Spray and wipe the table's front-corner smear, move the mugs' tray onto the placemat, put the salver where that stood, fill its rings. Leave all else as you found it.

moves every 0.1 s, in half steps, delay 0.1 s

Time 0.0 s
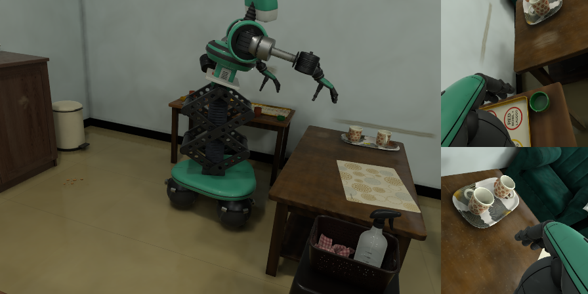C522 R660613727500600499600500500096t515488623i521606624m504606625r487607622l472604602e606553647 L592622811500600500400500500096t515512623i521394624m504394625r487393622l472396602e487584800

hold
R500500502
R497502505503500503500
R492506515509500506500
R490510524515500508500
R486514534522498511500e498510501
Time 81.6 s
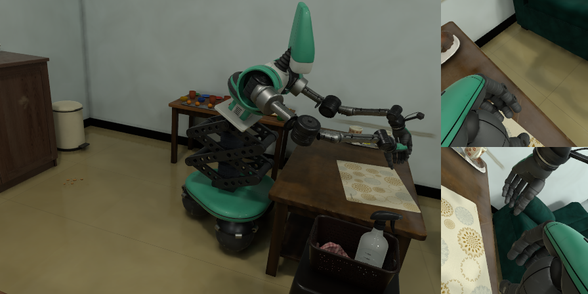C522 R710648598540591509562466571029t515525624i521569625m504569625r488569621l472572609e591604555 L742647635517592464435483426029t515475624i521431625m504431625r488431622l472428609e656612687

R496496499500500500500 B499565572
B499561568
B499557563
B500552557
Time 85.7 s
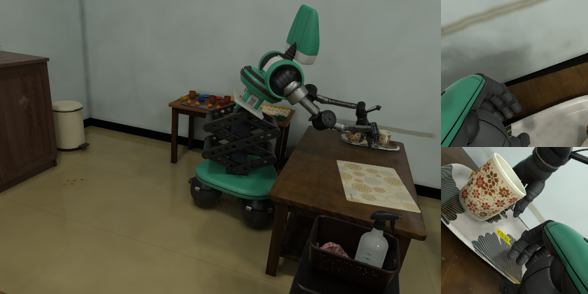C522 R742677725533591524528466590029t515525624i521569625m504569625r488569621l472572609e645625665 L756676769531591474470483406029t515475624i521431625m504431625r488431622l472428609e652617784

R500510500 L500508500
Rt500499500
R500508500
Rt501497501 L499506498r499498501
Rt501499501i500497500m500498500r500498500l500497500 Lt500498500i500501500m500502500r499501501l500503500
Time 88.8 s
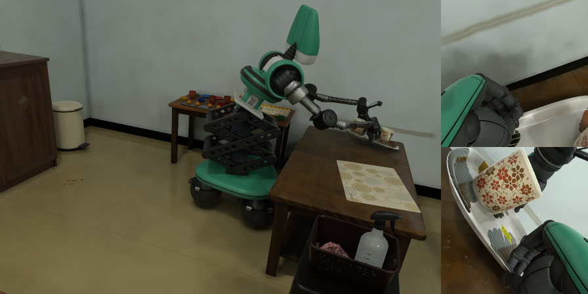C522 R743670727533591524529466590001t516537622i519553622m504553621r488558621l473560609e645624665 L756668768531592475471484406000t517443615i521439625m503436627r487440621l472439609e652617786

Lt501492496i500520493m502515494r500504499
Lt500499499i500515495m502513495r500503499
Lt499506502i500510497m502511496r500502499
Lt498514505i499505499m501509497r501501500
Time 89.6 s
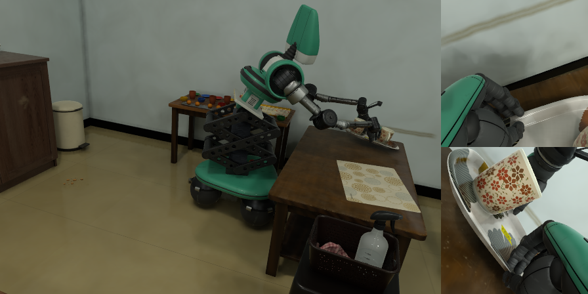C522 R743670727533591524529466590001t516537622i519553622m504553621r488558621l473560609e645624665 L756668768531592475471484406007t515458622i522438627m503434628r488438623l472438609e652617786

Ri501490496 Lt505472484i498524489m501519491
Lt502486491i498521491m501517492l501503499
Lt502495497i499517494m501514494r501504499
Rt503533483 Lt501503501i499512496m502512495r501503499l501501500
Lt501510504i500507498m502509496r501502500
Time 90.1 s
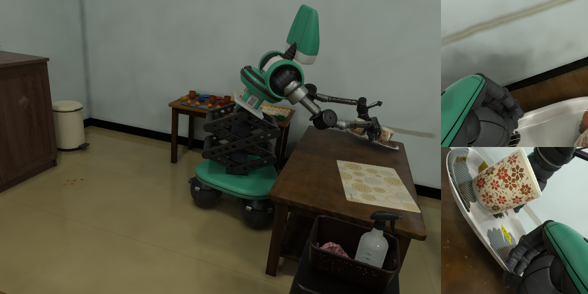C522 R743670726533591524529466590002t517536622i521553622m504553621r488558621l473560609e645624665 L756668768531592475471484406000t515444616i521440626m502437627r487440622l472440609e652617786

Lt499516506i500502500m501507498r500501500
Lt500503502i499509497m501511496r500503499
R499496512 L496498483t502484492i498518493m501516493r500506498l500503499
R497502512 L495504485t505472483i498523489m501519491r501508497
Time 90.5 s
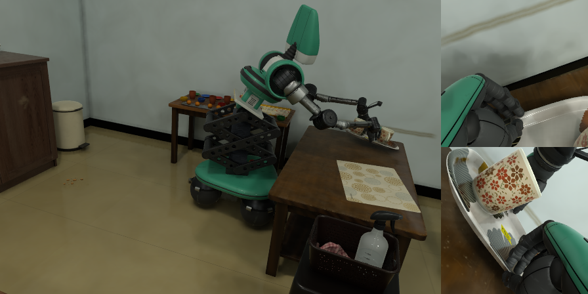C522 R743670727533591524529466590001t517537622i521553622m504553621r488558621l473560609e645624665 L756668768531592475471484406004t515456621i522439626m503435628r487439623l472439610e652617786

R497508514 L495512485t504478487i498523489l501503499
R496514516 L494516482t503485491i497522490
R496516516 L492518480t503492496i495519492
R494516515 L493520478t503493496m501514493
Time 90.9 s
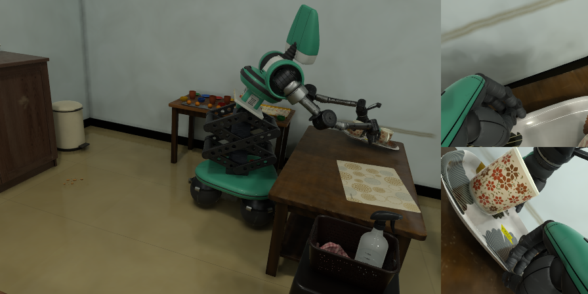C522 R743673726533591524529466590002t517536623i521553622m504553621r488558621l473560609e645625665 L755672769532591475471484406000t516438612i525443624m503440626r488443621l472441609e652618786

R483510512502502499500 L484516472498506501500i495519492
R466504506502508500500 L473508465498510501500t505492496i498520492m502516493
R452496503500510500500e458534451 L464502459498514501500t505492495i498520491
R458492505500508498500 L468498462497512503500i498520491
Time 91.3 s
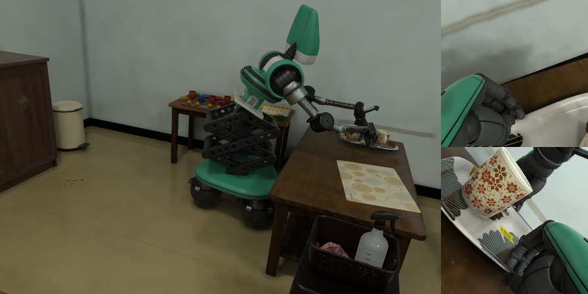C522 R740678725533591523531466589001t516536623i521552622m504553621r488558621l473560609e641629662 L753675768532591475470484406000t514437613i523444625m503440627r487441622l472441609e649621787

R477492511 L480498471t507494496i502519492m502517492r501507497
Lt506501500i502515495m501515493r501506498
Lt503509504i499509497m501512495r500504498l500499500
R500498500500500500500 L498498500500500500500t501516507i498504499m501509496r500503499
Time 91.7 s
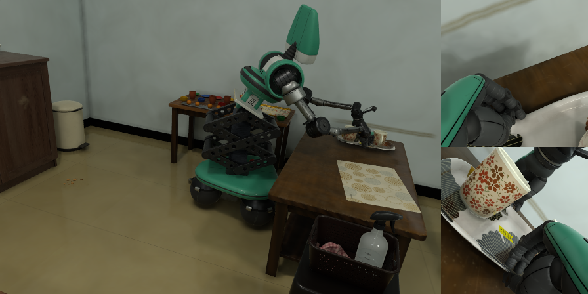C522 R734678723535591521535467588001t516536623i521552622m504553621r488558621l473560609e635632656 L749676765530592473465484408000t514438613i523444625m503439627r488440622l473442609e647624789

Lt500519508i499501500m501507497r500502499
Rt504531484i499488495m500498499 Lt501517507i500499501l499499501
Rt503529485i499487494 Ll499499501
hold
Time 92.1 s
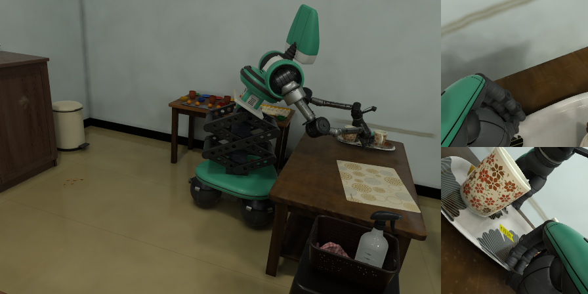C522 R734678723535591521535467587001t516538622i521555623m504555622r488558621l473560609e635632656 L749676766530592474465485408000t513452619i522445625m504441627r488441622l473441609e647624790

R499494506 Lt501491497i499505498m501509496r500502499l500501500
R496494507 L496500493t503476489i498513494m501513494r500504499l500503499
R488496506500502500500 L489502487500502500500t505468482i498518491m501516493r501505498
R471494499500508500500 L478502479500508500500t505475486i498517492m501515493
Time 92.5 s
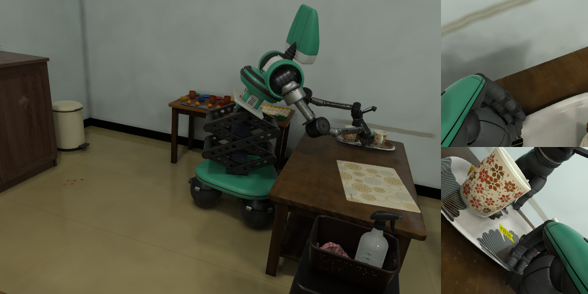C522 R733678723535591521535467587001t516538622i521554623m504555622r488558621l473560609e635633656 L749676766530592474465485408000t514453620i522446625m504441627r487441621l472441609e647624790

R456494494500512500500 L469504472498514501500t506475486i500519491r501505498l500501500
R450496494500512500500 L467504468498516501500i502519491
R450496494500514500500 L465502467498514501500
R450494494500514500500 L465504467498514501500m500516493l500501500
